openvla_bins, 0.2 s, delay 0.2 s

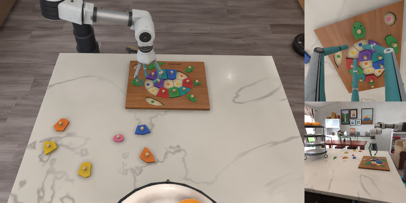R -23 -104 1255, 2 59 81, 74 -56 38, 50, tips 0 -32 199, 27 16 200, -27 16 199. Base. Camera 1013, 0 -60 -80

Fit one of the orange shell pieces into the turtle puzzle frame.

87 146 115 128 128 128 74 128 128 128 128 128 128 128 128 128 128 128 128
